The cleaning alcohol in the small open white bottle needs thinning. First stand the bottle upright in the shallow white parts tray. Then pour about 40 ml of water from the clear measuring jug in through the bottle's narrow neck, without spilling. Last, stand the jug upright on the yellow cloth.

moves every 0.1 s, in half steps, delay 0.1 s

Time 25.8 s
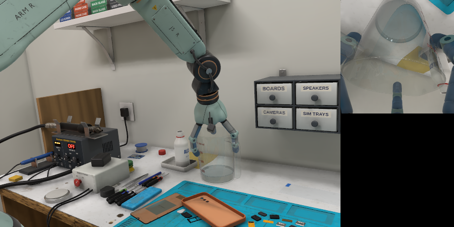C510 R529567470512594533419490558115t500434648i554530647m440535648e465451414

R492470510487490489500t501514501i478486499
R495468513481486487500
R497470516477482486500
R496472518476482483500
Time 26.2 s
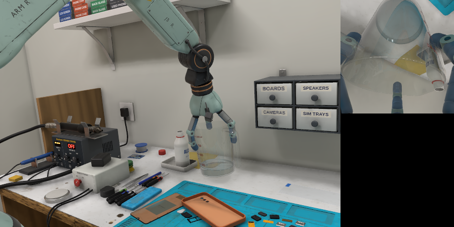C510 R528561472518596524414503551115t500434648i554530647m441535648e460448417

R497474520475482481500
R495476520475482481500
R492480523478482479500t501514501i478486499m516489503
R488484523478482478500t501514501
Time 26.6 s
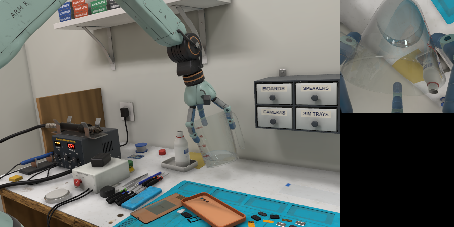C510 R527556476528595510410523536115t500434648i554530647m441535648e456448421

R486488523479484476500t501514501
R485490524479484476500t501514501i478485499
R484490526479484476500t502514501
R483490524481484476500t502514501
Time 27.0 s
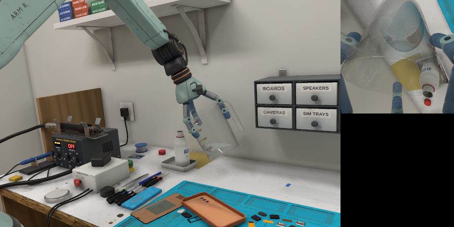C510 R524554481544590499412543519115t500434648i554530647m440534648e450448427

R486492521483486477500t502515501
R487494519486488480500t502515501m516490503
R491496514490492486500t502515501
R493496508493494491500t502515501m515490503
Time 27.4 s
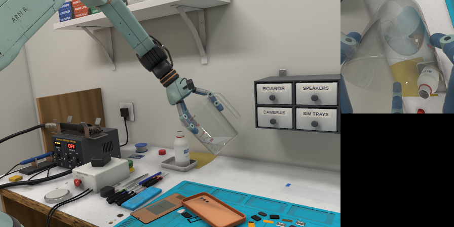C510 R522552486557582495418558504115t500434648i554530647m440534648e447450430

Rt502515501
Rt502515501
Rt502515501i478484499m514490503
Rt502515501
